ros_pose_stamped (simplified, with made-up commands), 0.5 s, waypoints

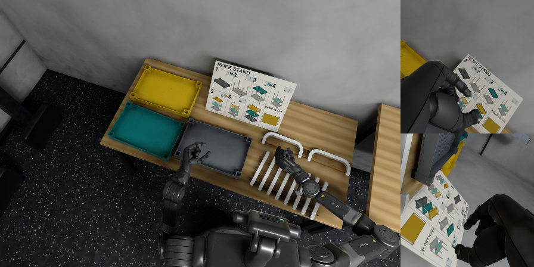R 559 -196 175, 98 -5 -20, 6 100 7, 15, tips 15 25 124, 15 68 125, 6 44 75, -10 40 66, -21 39 60. L 474 171 318, 53 -82 -22, -85 -51 -13, 13, tips 15 -27 124, 15 -66 126, 6 -44 75, -10 -40 66, -22 -39 60. Base. Camera 43 155 1437, 41 4 -91, 8 -100 0
right_pose: {position: {x: 0.5587, y: -0.1961, z: 0.1745}, orientation: {x: 0.045, y: 0.774, z: 0.007, w: 0.631}}
right_gripper: {position: 0.0153}
right_thumb: {thumb_x: 0.0148, thumb_y: 0.0254, thumb_z: 0.1239}
right_index: {index_x: 0.0152, index_y: 0.0678, index_z: 0.1253}
right_middle: {middle_x: 0.0064, middle_y: 0.0436, middle_z: 0.0747}
right_ring: {ring_x: -0.0098, ring_y: 0.0400, ring_z: 0.0660}
right_little: {little_x: -0.0208, little_y: 0.0392, little_z: 0.0598}
left_pose: {position: {x: 0.4737, y: 0.1712, z: 0.3177}, orientation: {x: 0.659, y: -0.418, z: 0.568, w: 0.260}}
left_gripper: {position: 0.0129}
left_thumb: {thumb_x: 0.0149, thumb_y: -0.0272, thumb_z: 0.1242}
left_index: {index_x: 0.0150, index_y: -0.0663, index_z: 0.1258}
left_middle: {middle_x: 0.0062, middle_y: -0.0438, middle_z: 0.0747}
left_ring: {ring_x: -0.0098, ring_y: -0.0401, ring_z: 0.0659}
left_little: {little_x: -0.0216, little_y: -0.0389, little_z: 0.0596}
base: {forward: 0.0000, left: 0.0000, turn_left: 0.000}

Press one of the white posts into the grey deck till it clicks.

right_pose: {position: {x: 0.5156, y: -0.1232, z: 0.0987}, orientation: {x: 0.181, y: 0.891, z: -0.065, w: 0.412}}
right_gripper: {position: 0.0154}
right_thumb: {thumb_x: 0.0147, thumb_y: 0.0253, thumb_z: 0.1239}
right_index: {index_x: 0.0150, index_y: 0.0682, index_z: 0.1253}
right_ring: {ring_x: -0.0099, ring_y: 0.0400, ring_z: 0.0656}
right_little: {little_x: -0.0204, little_y: 0.0392, little_z: 0.0598}
left_pose: {position: {x: 0.4740, y: 0.1717, z: 0.3175}, orientation: {x: 0.659, y: -0.418, z: 0.569, w: 0.260}}
left_gripper: {position: 0.0132}
left_thumb: {thumb_x: 0.0147, thumb_y: -0.0273, thumb_z: 0.1237}
left_index: {index_x: 0.0143, index_y: -0.0664, index_z: 0.1251}
left_middle: {middle_x: 0.0061, middle_y: -0.0437, middle_z: 0.0746}
left_ring: {ring_x: -0.0094, ring_y: -0.0402, ring_z: 0.0661}
left_little: {little_x: -0.0212, little_y: -0.0392, little_z: 0.0601}
